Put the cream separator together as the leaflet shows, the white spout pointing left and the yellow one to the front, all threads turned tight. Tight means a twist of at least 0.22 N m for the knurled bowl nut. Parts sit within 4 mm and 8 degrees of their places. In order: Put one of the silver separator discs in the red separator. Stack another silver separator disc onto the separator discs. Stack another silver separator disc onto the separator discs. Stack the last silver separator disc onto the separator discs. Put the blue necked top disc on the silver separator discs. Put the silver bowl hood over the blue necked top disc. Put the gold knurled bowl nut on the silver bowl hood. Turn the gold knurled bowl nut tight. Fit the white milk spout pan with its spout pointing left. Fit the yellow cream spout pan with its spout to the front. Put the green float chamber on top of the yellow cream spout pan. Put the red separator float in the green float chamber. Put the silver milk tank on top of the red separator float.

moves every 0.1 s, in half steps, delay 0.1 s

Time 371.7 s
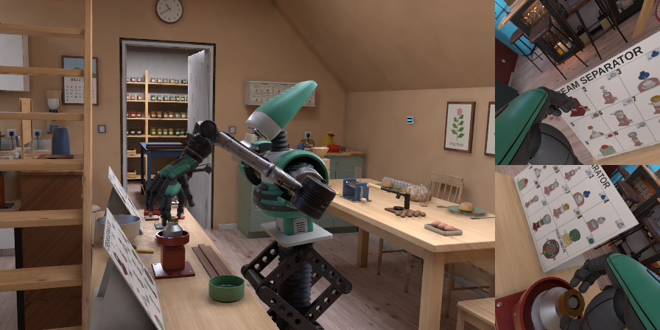C507 R439597661499600500451500413040t516519624i524575626m506575625r490541562l478539557e455529765 L450564564500600500590500544096t515512623i521394624m504394625r487393622l472396602e546557559

R496502501500422500500r500500502e489540509
R496502501500418500500r500500502l500500502
R498502501500416500500r500500502
R498502501500406500500l500500501e475552461
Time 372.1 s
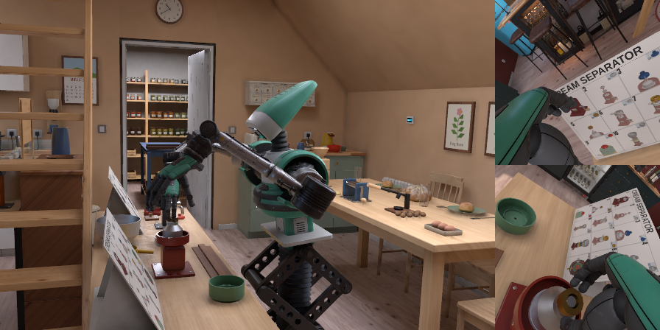C507 R439597661500600500509500400041t515519624i524575626m506575625r490541564l478539559e453538767 L450564564500600500590500544096t515512623i521394624m504394625r487393622l472396602e546557559

R500502500501392502500r500499501
R502502499500382503500r500499501e473536411
R503502498500380500500
R504502499501380502500e488510385
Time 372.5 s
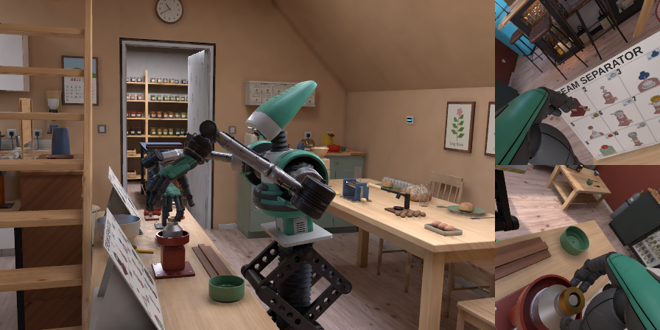C507 R438597661500600499578500437041t515519624i524575626m506575625r490540566l478539559e447548754 L450564564500600500590500544096t515512623i521394624m504394625r487393622l472396602e546557559

R504502499501382502500
R503502500501396502500
R501502502501416502500e509494424
R498500501502448503500
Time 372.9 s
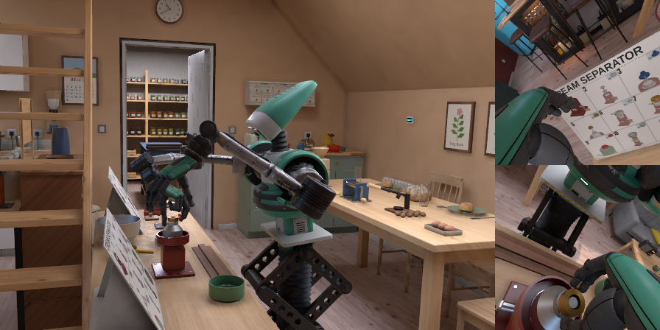C507 R439597661502600499599498513041t515519624i524575626m506575625r490540566l478539559e446551732 L450564564500600500590500544096t515512623i521394624m504394625r487393622l472396602e546557559

hold
R501500502501496502500
hold
Rt500501500i500498500m500499500
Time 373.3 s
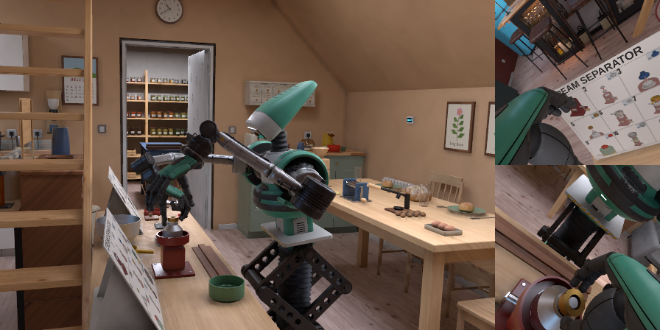C507 R439597661501600500596499528041t515519624i524575626m506575625r490540566l478539559e447550726 L450564564500600500590500544096t515512623i521394624m504394625r487393622l472396602e546557559

R500500500501506502500t500507500i500492500m500494500
R500498500501514502500t500512500i500488500m500489500
R498498501500534500500t500502500i500499500m500501500
R498500501500558500500t501509498i499498499m500500499r500500499l501500499
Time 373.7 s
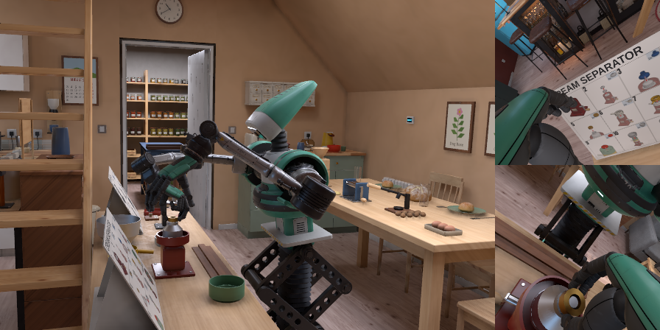C507 R439597661500600500598500521031t515522625i524568626m506569626r490540566l478539559e447550727 L450564564500600500590500544096t515512623i521394624m504394625r487393622l472396602e546557559

R498500501500584500500t502518495i498494497m499495497r500500497l501500497e494500576
R498498501499604498500t503523492i498489496m499490496
R498496501499616498500t503521493i498488496r500500497l501500497e506488615
R498494501499620498500t503523493i498484496m500488497r500500497l501500497
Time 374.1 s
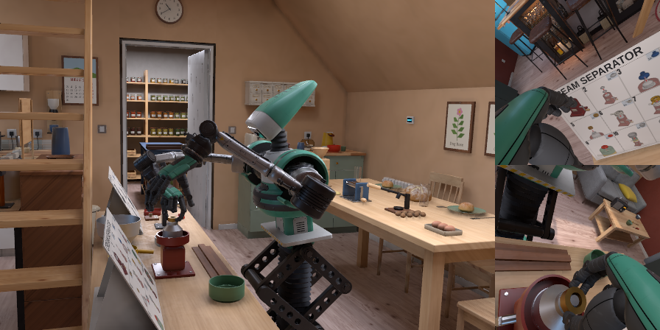C507 R438597661500600501590500456029t515526624i524570625m506570624r490540563l479539557e446550742 L450564564500600500590500544096t515512623i521394624m504394625r487393622l472396602e546556559

R499494498497616500500r500500497e522472599
R497494500497610500500t502522493r500500497l500500498
R497492500497602500500r500500497l500500498e529444559
R499492498497590500500e530428535
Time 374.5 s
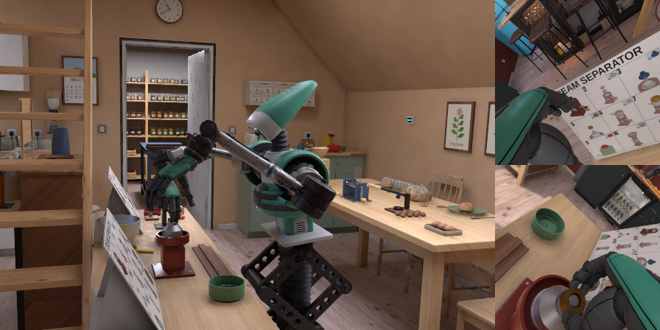C507 R439598661500600501527500404028t516526624i524569625m506569625r491540559l479539554e450545762 L450564564500600500590500544096t515512623i521394624m504394625r487393622l472396602e546557559

R499492498497582500500e529422510
R500492497499578498500t501524493m500490496r499501499l500501499e527422492
R500492497499576498500e521436481
R500492497500576500500e505472481
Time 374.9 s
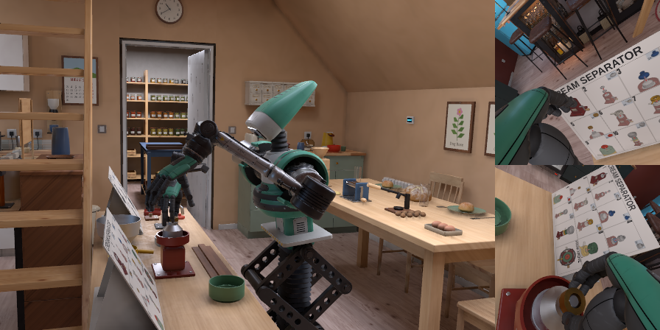C507 R439598661501600500467500406028t515525624i524568625m506568625r490540558l479540552e456529766 L450564564500600500590500544096t515512623i521394624m504394625r487393622l472396602e546557559

R500494497500584500500t503525492i498487496r500501499l500501499e487506474
R500494497499600498500
R500494497499612498500
R502494496499616498500r500502499l500501499e495470397
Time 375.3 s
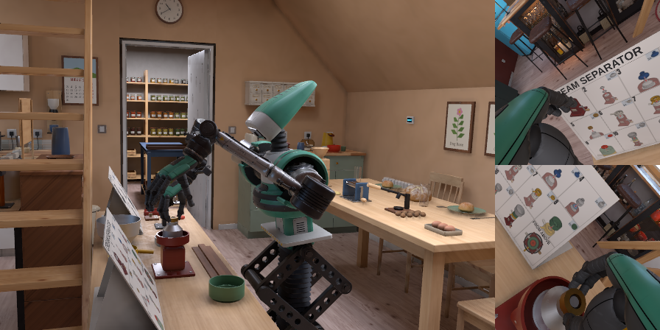C507 R439598661501600500416501446028t514525624i524568625m506568625r490541557l478541551e455526759 L450564564500600500590500544096t515512623i521394624m504394625r487393622l472396602e546557559

R502496496500618497500
R503496498500620497500e505486384
R503496498502620496500t506525492
R503498498502620496500e513502398
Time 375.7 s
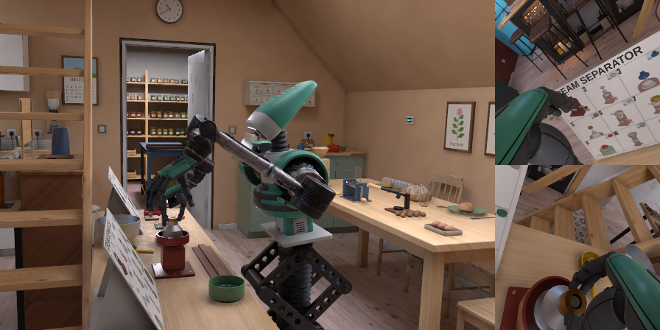C507 R438598661500600499405500530028t512525624i524568625m506569625r490543556l478542550e454522737 L450564564500600500590500544096t515512623i521394624m504394625r487393622l472396602e546557559

R506498498502620496500
R506498498502620496500t507524492e509524421
R506500498502612496500e509524440
R504500499502592496500e511512456
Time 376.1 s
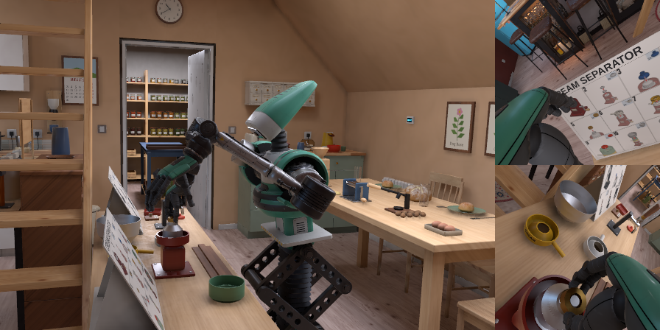C507 R438597661499600499462500593028t515526624i524569625m506569625r490543556l478542550e456525719 L450564564500600500590500544096t515512623i521394624m504394625r487393622l472396602e546557559

R504498499501566494500t505523493i497485496m500489496e520490467
R503498498499534496500
hold
hold
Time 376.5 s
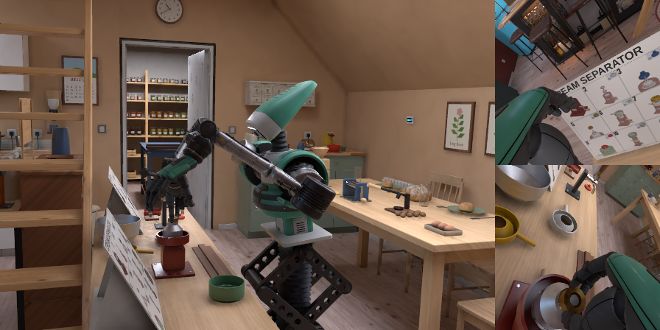C507 R438597661500600500501500600028t517526624i524570625m506569624r490543556l478542550e459524712 L450564564500600500590500544096t515512623i521394624m504394625r487393622l472396602e546557559

Rt501523493
R503498498499496498500t501514496i499490498m500494498
R504498499499490498500t500502500i500498500m500499500
R503498500499474498500t500499500i500501500m500501500e493502513
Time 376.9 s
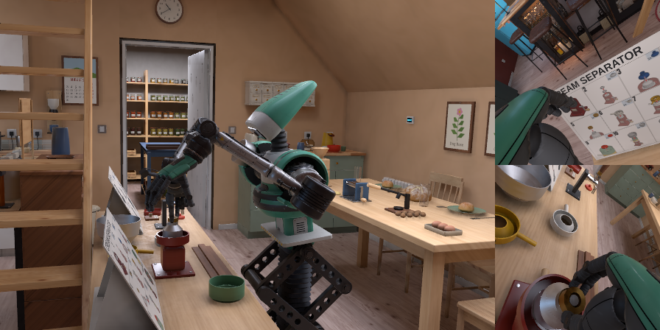C507 R438597661500600500500500600029t517526624i524570626m506569625r490543556l478542550e459524712 L450564564500600500590500544096t515512623i521394624m504394625r487393622l472396602e546557559

R503500500500450500500t500499500i500501500m500501500
R502500499500426500500t500498500i500501500m500502500
R502498499498406501500t500498500i500502500m500502500
R502498499500392503500t499495500i499503500m500504500r500498502l500499502
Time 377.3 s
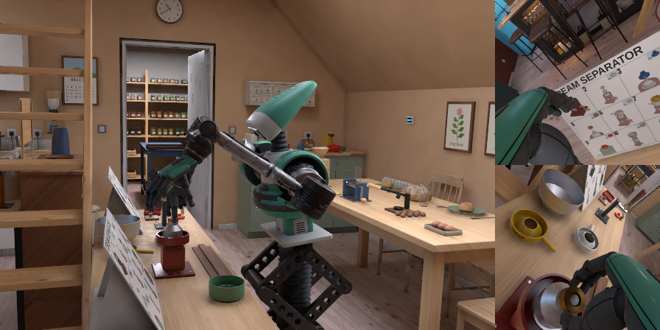C507 R438597661500600500458500591034t518523624i524573626m506572625r490543556l478542550e458523716 L450564564500600500590500544096t515512623i521394624m504394625r487393622l472396602e546557559

R500498500500388503500t498496500i499503499m501505500r500499504l500499503
R500496500500388503500i500501499r500497505l501498506e495478581
R498496501500390503500m501500500r500499506l501499503
R500498503500390503500t499500500i500499500m500498500e495498601
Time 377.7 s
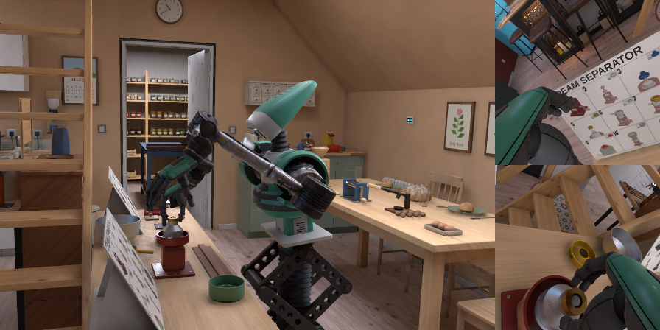C507 R438597661500600500405500530042t516519624i524575625m506577625r490540561l478540555e457518730 L450564564500600500590500544096t515512623i521394624m504394625r487393622l472396602e546557559

R498500504500388503500r500501503l500500502
R497498502500390503500r500500502e499522608
R497498502501392502500r500500502
R497498502501398502500l500500502
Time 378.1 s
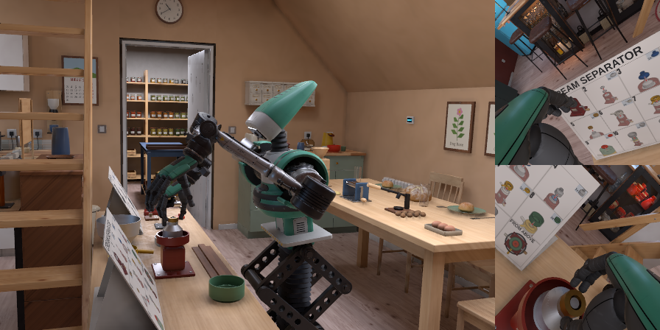C507 R439597661500600500413500450041t515519624i524575625m506575625r490540565l478540557e456520752 L450564564500600500590500544096t515512623i521394624m504394625r487393622l472396602e546557559

R495500504498410501500e500538561
R494500502497420500500
R496500501499422498500
R496502501500422500500l501499501e476582519
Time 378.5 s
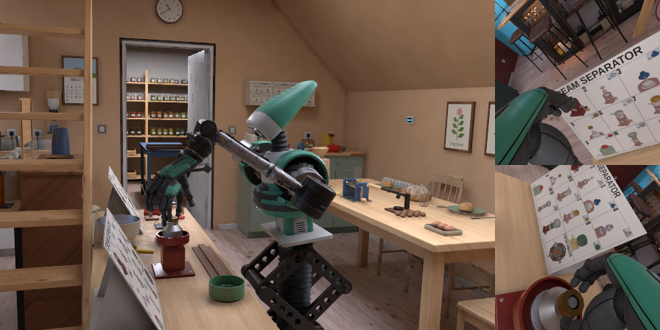C507 R439597661500600500463500407041t515519624i524574625m506575625r490540566l478540559e456527765 L450564564500600500590500544096t515512623i521394624m504394625r487393622l472396602e546557559

R496502501500422500500e472604509
R497504505500414500500e470612485
R498504504501400502500
R500502500501390502500
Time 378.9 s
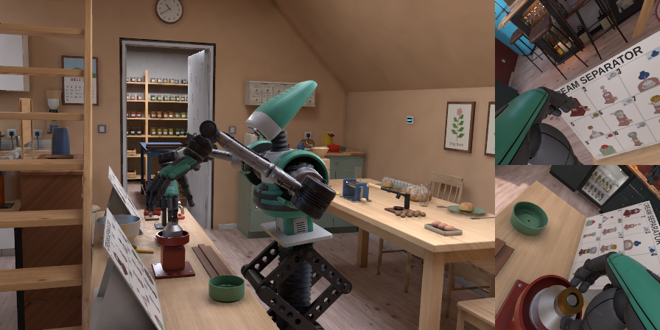C507 R439597662500600500524500403041t515519624i524574625m506575625r490540566l479539560e451547766 L450564564500600500590500544096t515512623i521394624m504394625r487393622l472396602e546557559

R503500498498388501500
R503502498498398501500
R502502499500414500500
R500502500501442502500e495496442
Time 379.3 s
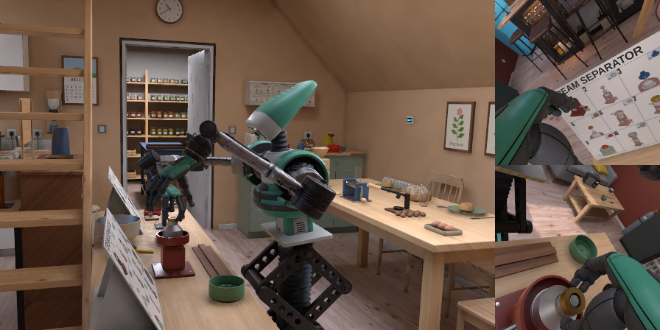C507 R439597661501600499585499448041t515519624i524575625m506575625r490540566l479539560e446556750 L450564564500600500590500544096t515512623i521394624m504394625r487393622l472396602e546557559

R500500500501474502500
hold
R501500502
hold
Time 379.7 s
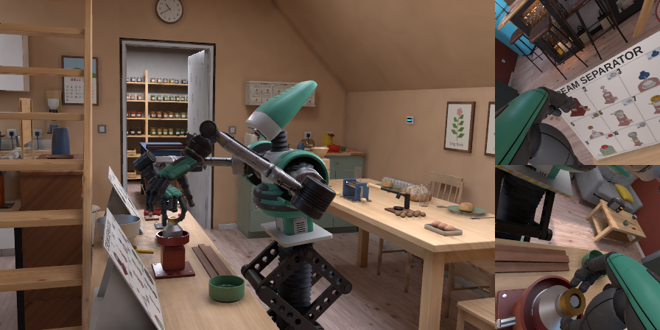C507 R439597661501600500594499465041t515519624i524575625m506575625r490540566l479539560e445556742 L450564564500600500590500544096t515512623i521394624m504394625r487393622l472396602e546557559

R500500500501504502500t500506500i500495500m500495500
R500500500500512500500t500511500i500489500m500489500
R498498501500530500500t500505500i500494500m500495500
R498498501500554500500t500506499i499499500m500498499l500500499
